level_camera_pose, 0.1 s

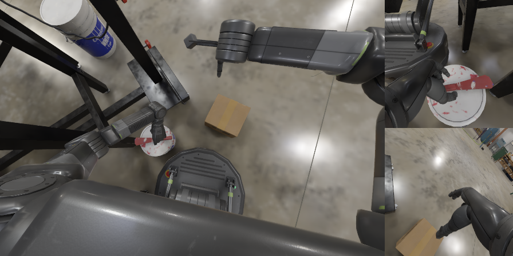R 71 448 323, 0 100 0, 18 0 98, 96, tips 15 -12 123, 23 106 124, 6 106 125, -10 40 67, -21 39 60. L -302 756 52, -48 87 -9, -27 -5 96, 30, tips 15 -16 124, 15 -77 125, 6 -44 75, -10 -40 66, -21 -39 60. Camera 1020, -9 99 14, 100 9 0
R518612331500600500518500598096t500500500i500500500m500500500r500500500l500500500 L424689263452587491473495596030t500500500i500500500m500500500r500500500l500500500

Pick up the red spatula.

Ri499500500m499500500l500501500 L422689261451587494486499599030t500499500m500500499r499500500l499500500
